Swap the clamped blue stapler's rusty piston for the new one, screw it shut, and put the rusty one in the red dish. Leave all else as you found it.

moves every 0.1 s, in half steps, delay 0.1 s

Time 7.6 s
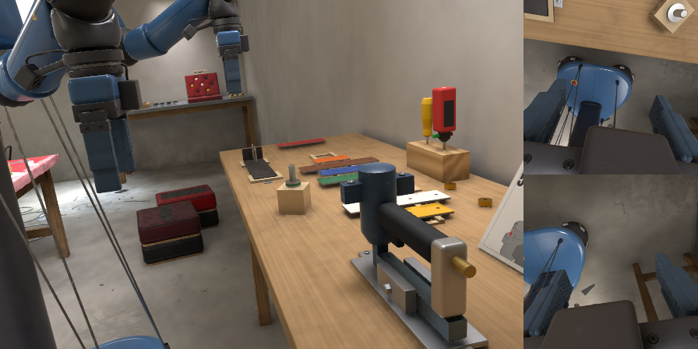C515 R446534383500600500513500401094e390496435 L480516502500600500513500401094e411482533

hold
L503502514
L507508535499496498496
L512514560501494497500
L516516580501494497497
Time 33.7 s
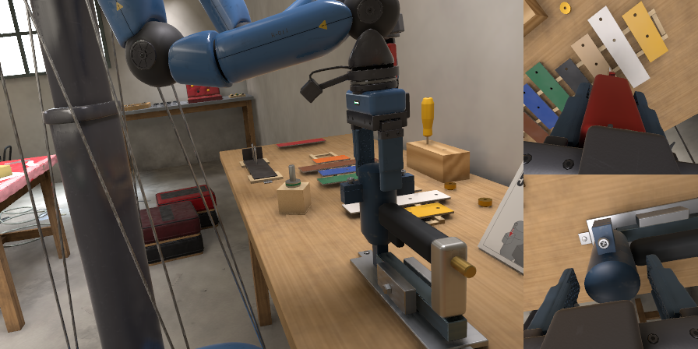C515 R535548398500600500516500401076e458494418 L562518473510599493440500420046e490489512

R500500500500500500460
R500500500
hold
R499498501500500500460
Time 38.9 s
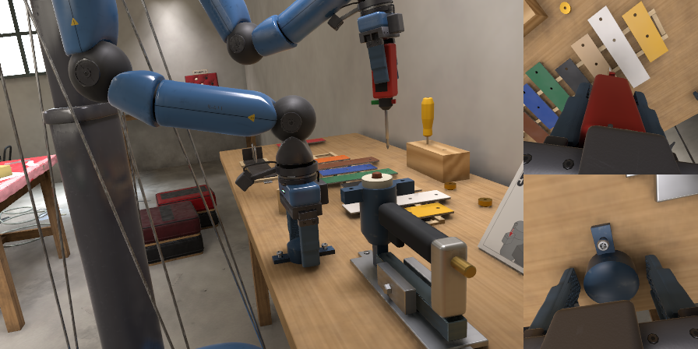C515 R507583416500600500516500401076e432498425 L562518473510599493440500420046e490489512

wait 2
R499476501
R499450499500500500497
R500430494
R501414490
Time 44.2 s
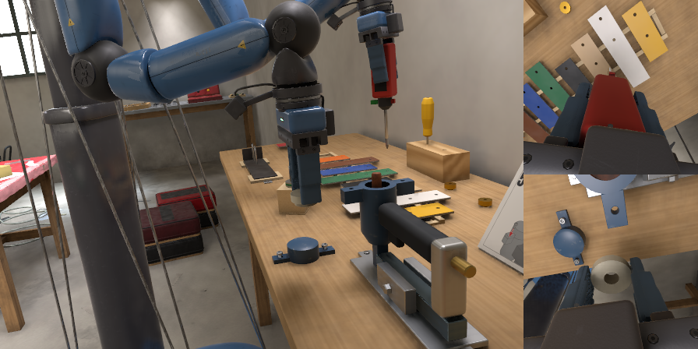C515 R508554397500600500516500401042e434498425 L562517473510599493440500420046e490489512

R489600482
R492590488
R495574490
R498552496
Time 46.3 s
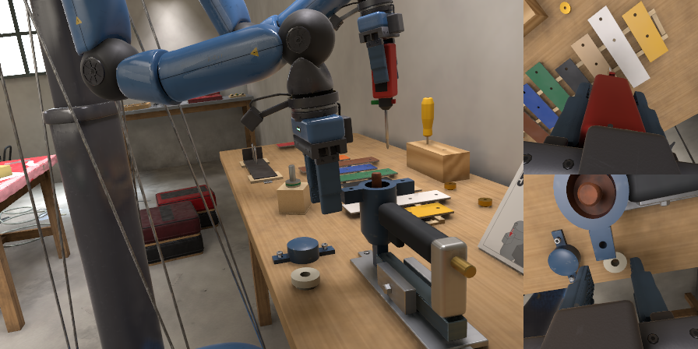C515 R517552395505600501516500401042e439498423 L562518473510599493440500420046e490489512

R563428511502500491500
R560446511502500491500
R553468510501500493497
R534496507501500496500
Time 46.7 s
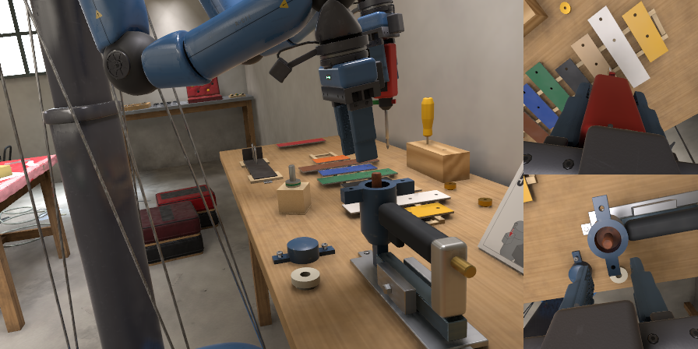C515 R531537397512599502516500401042e450496420 L562518473510599493440500420046e490489512

R517518502
R506516500
hold
hold
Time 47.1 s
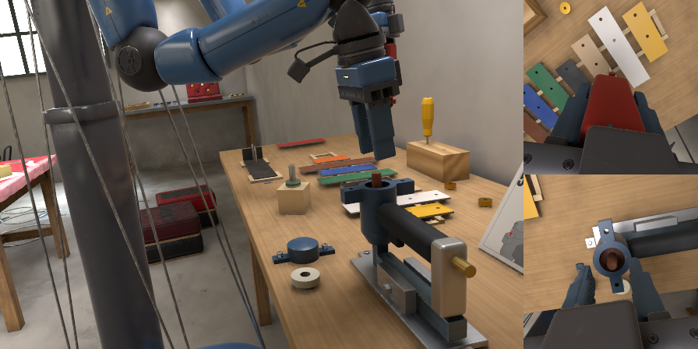C515 R536538398513599502516500401039e453495419 L562518473510599493440500420046e490489512

R497500500
hold
hold
hold
R499520501
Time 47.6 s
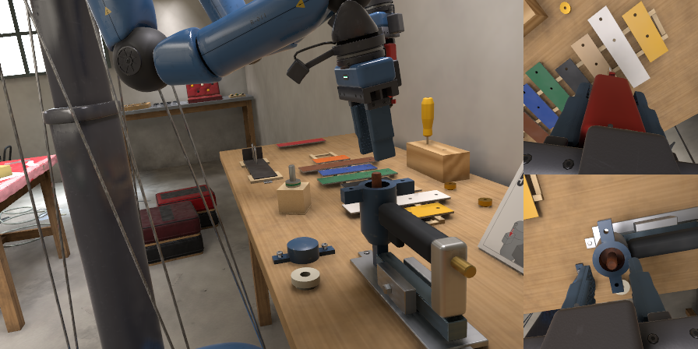C515 R536538398513599502516500401039e453495419 L562518473510599493440500420046e490489512

R499542501
R497544500501500499500
R499536499
R499520499
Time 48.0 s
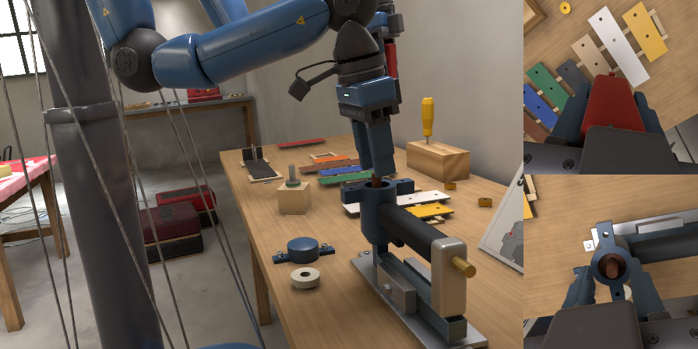C515 R536545398514599503516500401039e451496419 L562518473510599493440500420046e490489512

hold
R499500501
R499500501499500499461
hold
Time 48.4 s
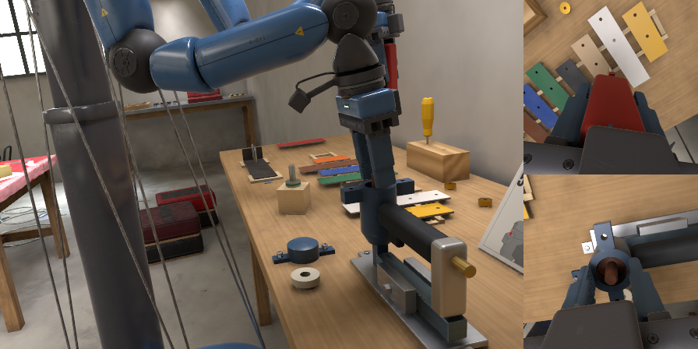C515 R535548398514599503516501401039e451496420 L562518473510599493440500420046e490489512

R500498500
hold
hold
hold
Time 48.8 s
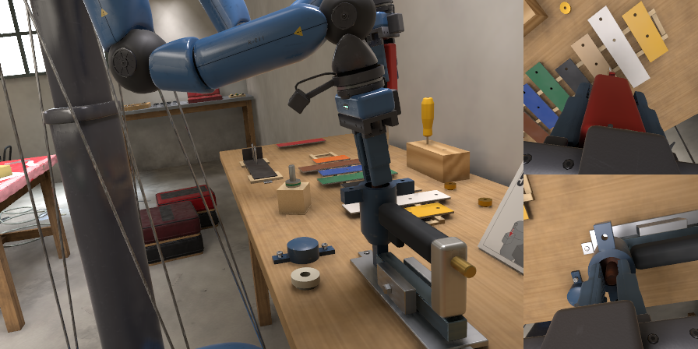C515 R535548398514599502516500401013e451496420 L562518473510599493440500420046e490489512

hold
hold
R500474500
R500448500
R497434500
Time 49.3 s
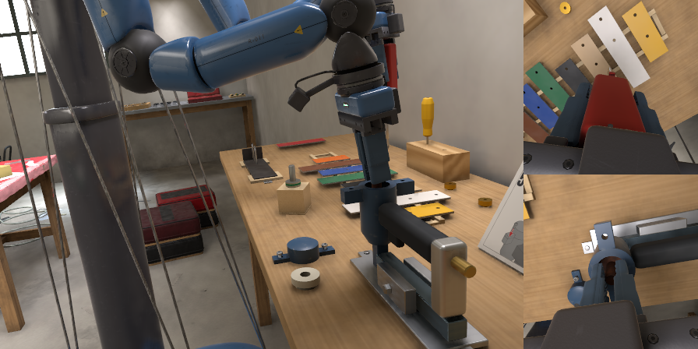C515 R536546398515599502516500401013e451496420 L562518473510599493440500420046e490489512

R497428500
R499426499
R496432496500502500500
R485456478501510496500
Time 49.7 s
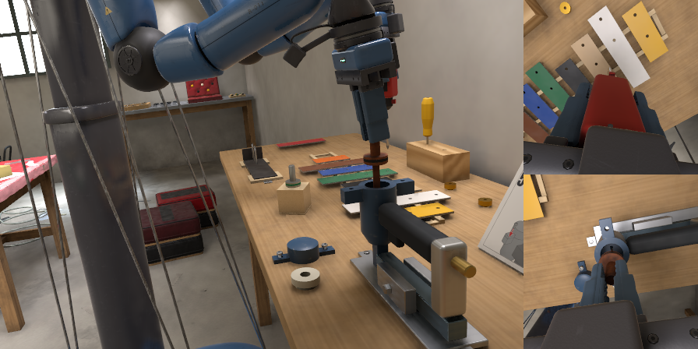C515 R535530398515599502516500401013e453495419 L562518473510599493440500420046e490489512

R475482459502518491500
R467504441502524486500
R465516425499528483500
R473522417498530482500
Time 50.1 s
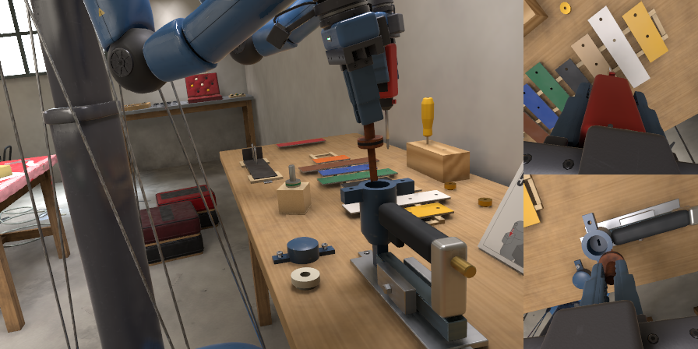C515 R531525389521598501504501400013e449496418 L562518473510599493440500420046e490489512

R487524410498532482500
R498526404496532483500
R503526401496532483500
R506524398493532483500
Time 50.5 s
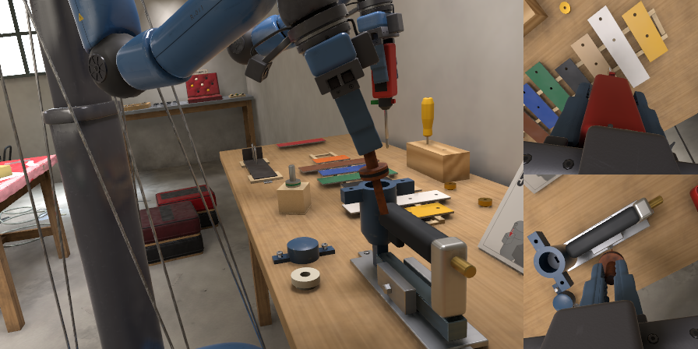C515 R527530369534594494480501402013e444497417 L562517473510599493440500420046e490489512

R508524395493532483500
R510522393492532482500
R511522395491530484500
R513522396489530485500
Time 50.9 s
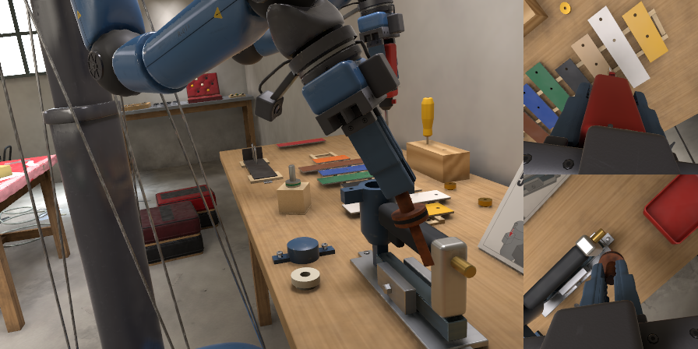C515 R529536346543588480457501410013e446496412 L562518473510599493440500420046e490489512

R513524396489530485500
R511526395488530487500
R510528396488530487500
R510530405489528488500
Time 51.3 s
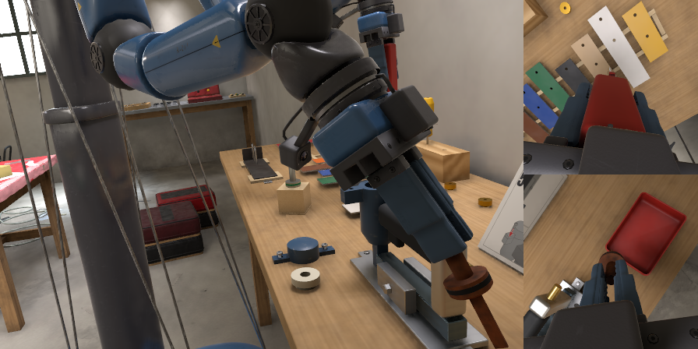C515 R531542322546581464437500422013e451493404 L562518473510599493440500420046e490489512

R508532416490526491500
R505532443493518493500
R506530473496508496500
R502516491
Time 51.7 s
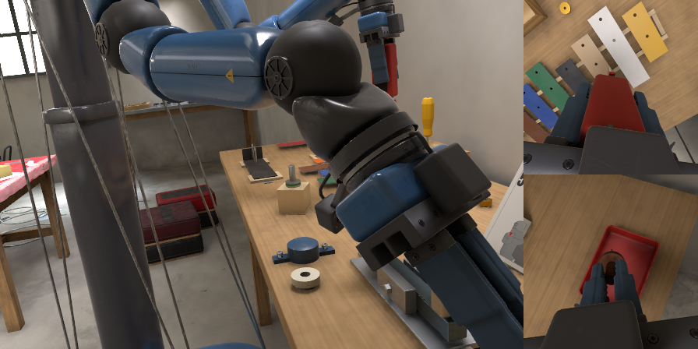C515 R533550304544575450424501435013e458489394 L562518473510599493440500420046e490489512

R501502499
hold
hold
R500520500
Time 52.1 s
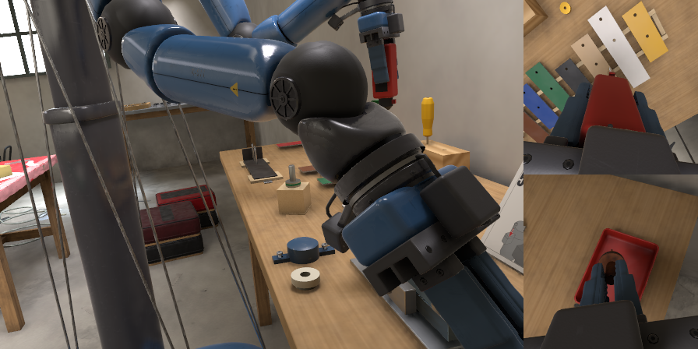C515 R533552303543574449423501436013e459488393 L562518473510599493440500420046e490489512

R500544500
R500556503499502501500
R499556504
R492546509
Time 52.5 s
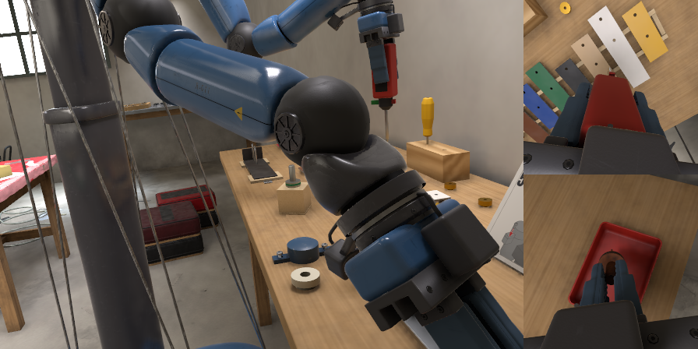C515 R533560303543574448423500436013e461486390 L562518473510599493440500420046e490489512

R487532515
R481532521
R483532519
R485530516
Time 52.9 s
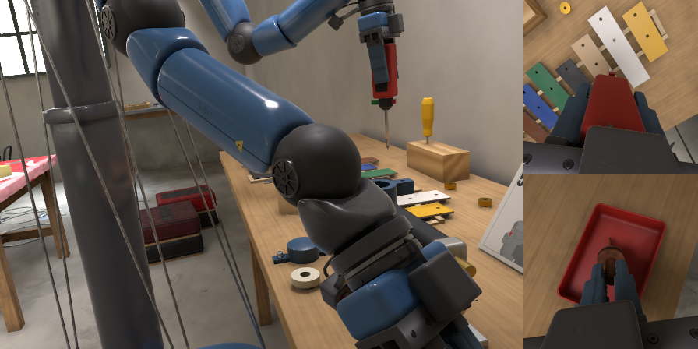C515 R531569306543574448423500436013e462485390 L562518473510599493440500420046e490489512

R488524513500500500522
R492516509
hold
hold
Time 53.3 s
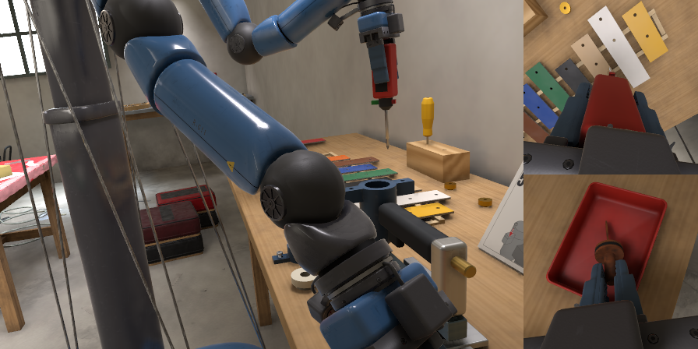C515 R528574309543574448423500436013e461486391 L562518473510599493440500420046e490489512

hold
hold
hold
hold
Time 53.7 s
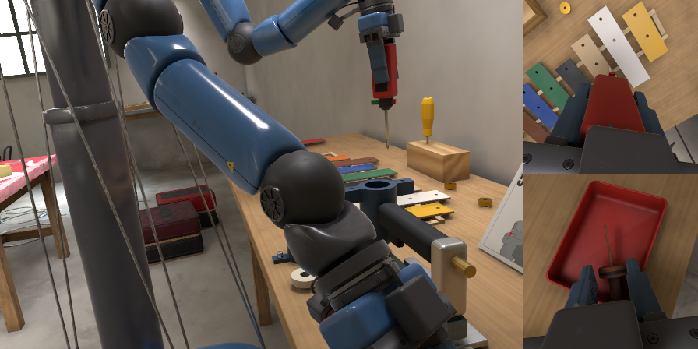C515 R528574309543574448423500436035e461486391 L562518473510599493440500420046e490489512

hold
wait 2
R500474500
R500452503
R495450514501498501500
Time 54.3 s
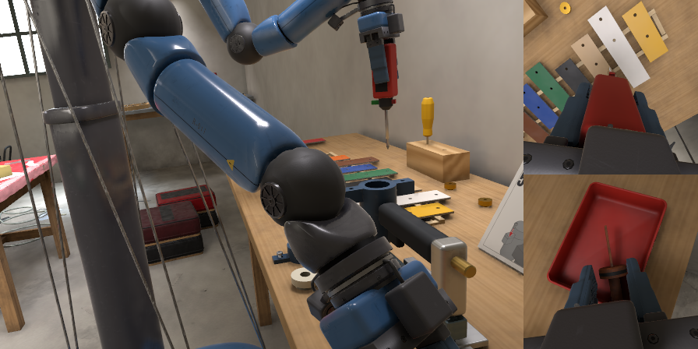C515 R529572309543574448423500436035e460487392 L562518473510599493440500420046e490489512

R490456532503496503500
R482466562503494503500
R475476585504492504503
R471482598506492505500
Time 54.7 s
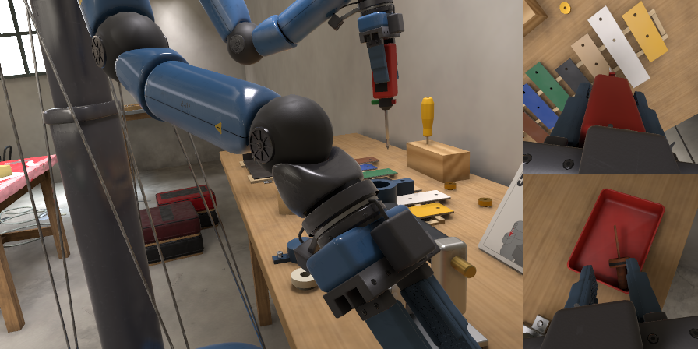C515 R526562316543576450425499434035e452493403 L562518473510599493440500420046e490489512

R473486602506492505500
R473492602506490505500
R475494603507490507500
R479494605507490507500
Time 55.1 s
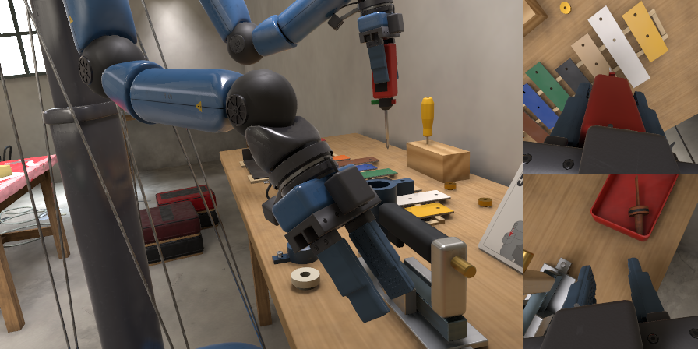C515 R520559339542580457429499429038e439497419 L562518473510599493440500420046e490489512

R482492604507488507500
R483492606507488507500
R486492606507488507500
R489492605508488509500
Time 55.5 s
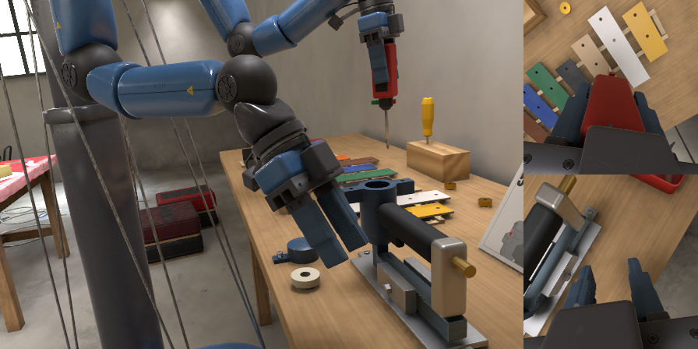C515 R516557362541584465435500424038e427498429 L562518473510599493440500420046e490489512

R489492605508488509500
R492492605508488509500
R493492607508488509500
R496490606508488509500
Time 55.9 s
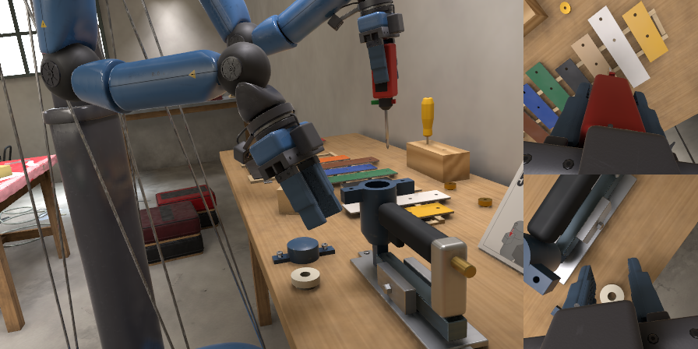C515 R513555385538588473443499418038e417496431 L562518473510599493440500420046e490489512

R496490606508488509500
R497492608508488509500
R497492608508488509500
R496490606508486509500
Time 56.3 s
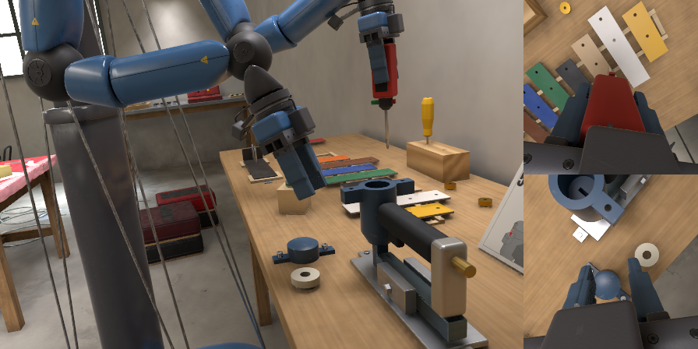C515 R512552409533592480450499413038e413496427 L562518473510599493440500420046e490489512

R496490606506486511500
R497490608506488511500
R497490608506488511500
R496492609506488511500
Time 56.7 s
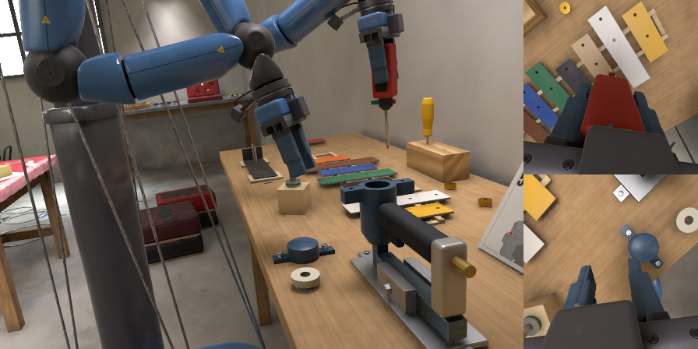C515 R511550432528595487459499409038e417497422 L562518473510599493440500420046e490489512

R496492609506486511500
R496492609506486511500
R496496606505488512500
R497502599503488511500
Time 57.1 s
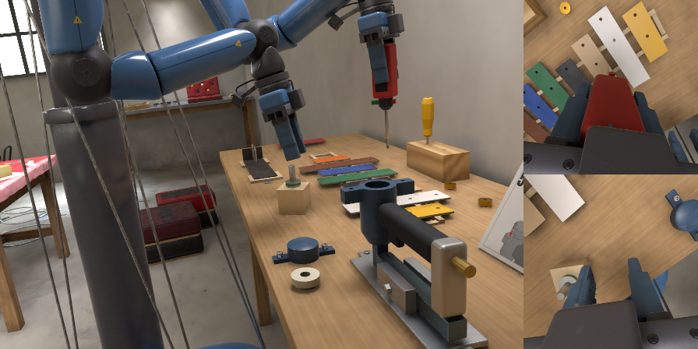C515 R510548456521598492468499405038e428498423 L562518473510599493440500420046e490489512

R496506588505490510500
R498516560505494507500
R498522533502496504500
R499516513
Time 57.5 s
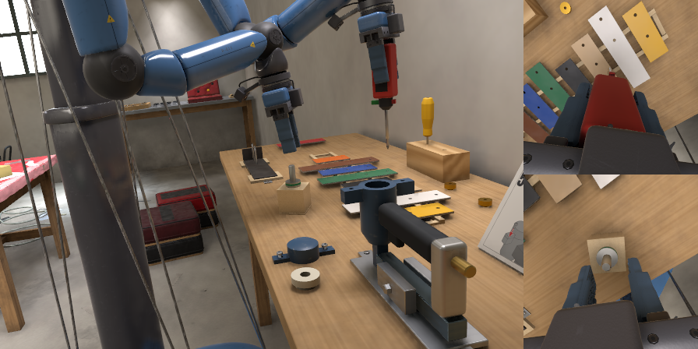C515 R510549474514599496474499403038e437498429 L562518473510599493440500420046e490489512

R500504503
hold
hold
R499522501
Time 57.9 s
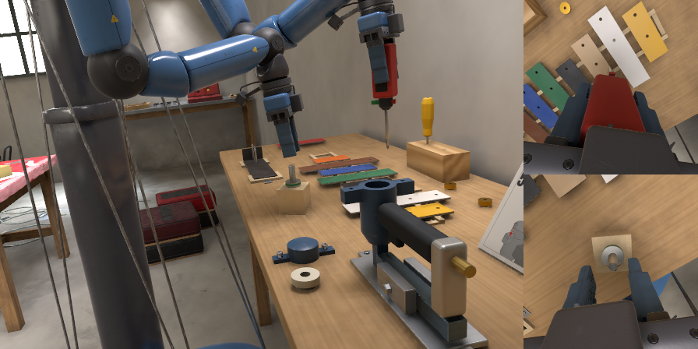C515 R509551476514599496475499403038e438498430 L562518473510599493440500420046e490489512

R497542500
R499544499
R499536499503500500500
R499520499
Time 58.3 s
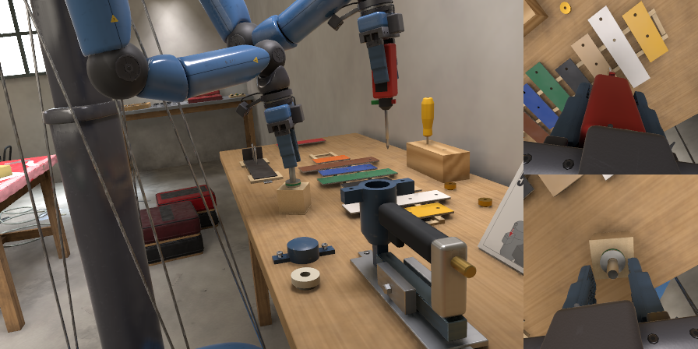C515 R509558476513599496475499403038e438498430 L562518473510599493440500420046e490489512

R499506499
hold
R497500500500500500462
hold
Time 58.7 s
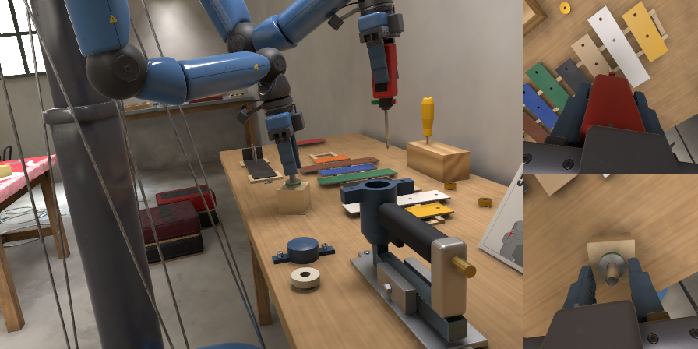C515 R509561476513599497475501403038e438498429 L562518473510599493440500420046e490489512

hold
R500498500
hold
hold
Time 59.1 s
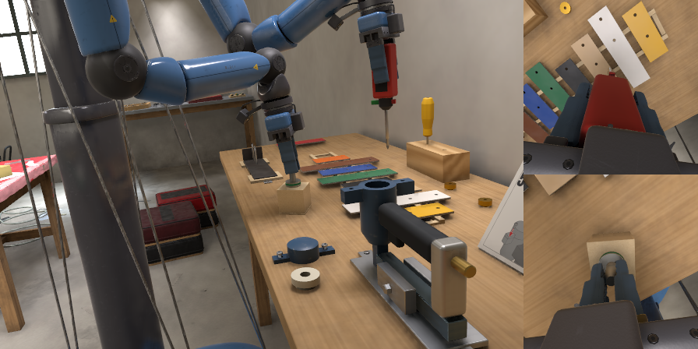C515 R509561476513599497475501403013e438498429 L562518473510599493440500420046e490489512

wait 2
R500478500
R500456500
R499444501
R497440500
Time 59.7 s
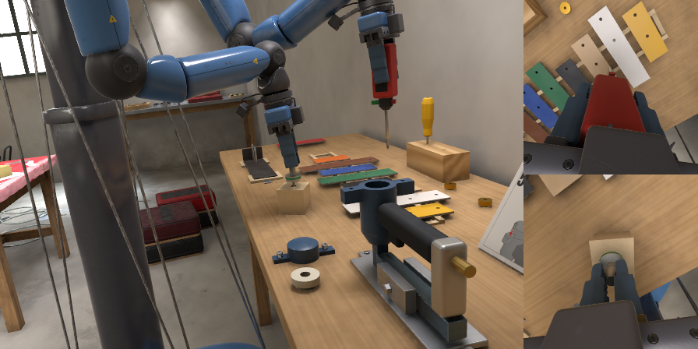C515 R509556476514599497475501403013e437498429 L562518473510599493440500420046e490489512

R499448499
R500462500
R500480500
R500494500
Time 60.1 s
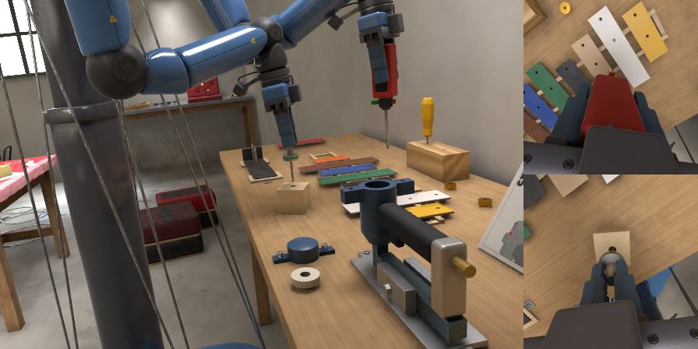C515 R509546476514599497475501403013e438498429 L562518473510599493440500420046e490489512

hold
hold
R513492482498506496500
R529486462497514495500
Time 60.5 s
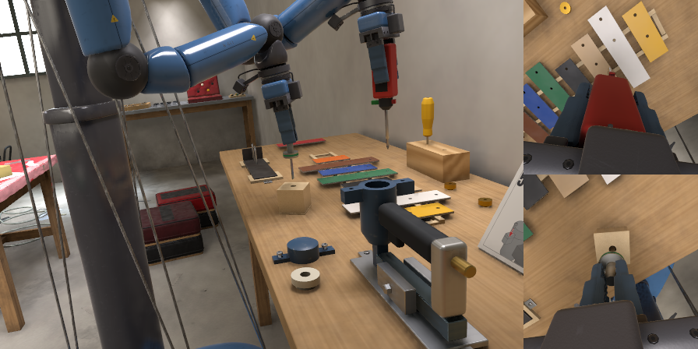C515 R510545475514599497475500403013e438498430 L562518473510599493440500420046e490489512

R538484451497518495500
R545480444498522493500
R552476433497524492500
R557476427495526490500
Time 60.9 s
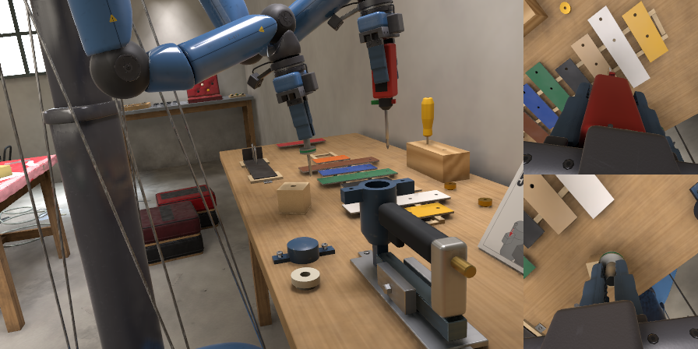C515 R519541463518598493460501408013e439498429 L562518473510599493440500420046e490489512

R560474424494528492500
R561472420494530492500
R561472420494530492500
R559472419494530492500
